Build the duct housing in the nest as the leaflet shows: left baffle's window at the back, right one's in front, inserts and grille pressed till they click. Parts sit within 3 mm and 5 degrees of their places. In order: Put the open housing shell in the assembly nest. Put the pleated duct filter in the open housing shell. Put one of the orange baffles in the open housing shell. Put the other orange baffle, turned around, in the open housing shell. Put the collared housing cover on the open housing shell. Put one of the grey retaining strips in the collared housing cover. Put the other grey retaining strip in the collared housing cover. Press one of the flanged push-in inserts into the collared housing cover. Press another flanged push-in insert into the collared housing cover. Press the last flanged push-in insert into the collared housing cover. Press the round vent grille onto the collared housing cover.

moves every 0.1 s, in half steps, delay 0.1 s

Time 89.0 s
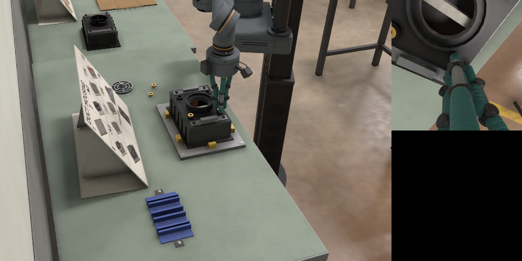C537 R523719569502600500493500600015e518624624

R500518500
hold
hold
R500504500
R500494500
hold
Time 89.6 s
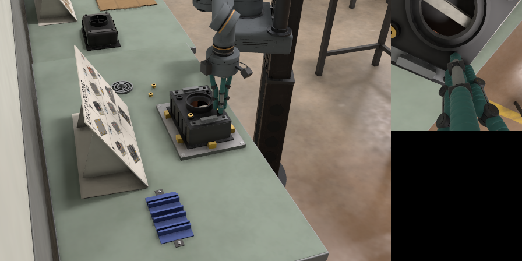C537 R524719569502600500493500600015e518624624

R501494502
hold
hold
R500502500
R500504500500500500510
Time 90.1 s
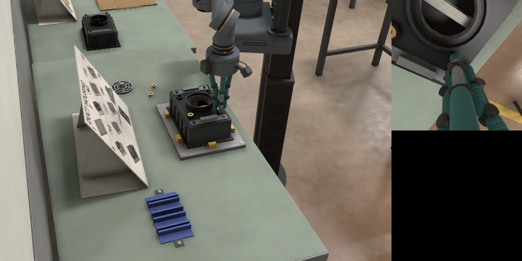C537 R523719569502600500493500600015e518624624

R500502500500500500508
hold
hold
hold
hold
R500476500
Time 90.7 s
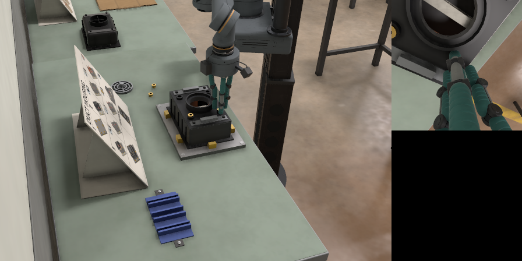C537 R523719569502600500493500600023e518624624

R497452503500500500513
R484454515
R466468533
R444480552
R428488567e461480559
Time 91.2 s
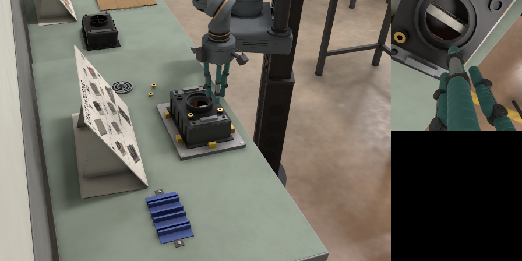C537 R518709573502600500493500600036e516618629

R422496575e459484566
R420500575
R422504575
R421510573
R421514573
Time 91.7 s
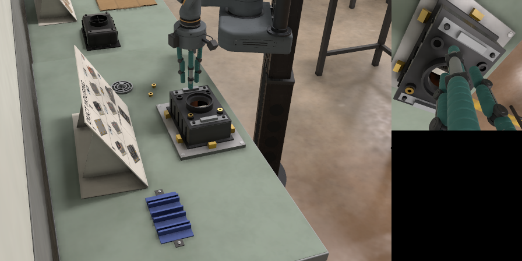C537 R495709595502600500493500600036e503612649

R421520573501502502500
R421526573
R425530572
R428540569
R431550564
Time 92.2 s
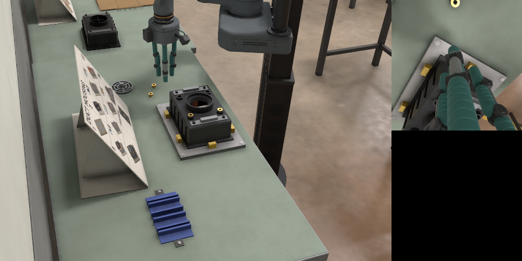C537 R476716613501600499494501600036e496612659

R441564555
R454570542
R472562525
R488544510501500502500
R497524503
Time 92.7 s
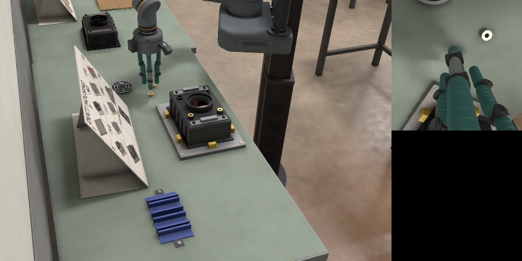C537 R463733624501600500494500600036e486620661

hold
hold
hold
R501518498500500500493
R501534498
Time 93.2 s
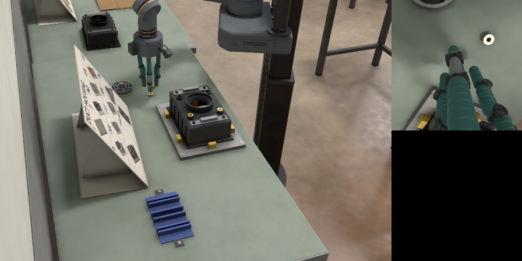C537 R463734624501600500494500600036e486620661

R501534498
R499522498
R502512501
hold
R500500500
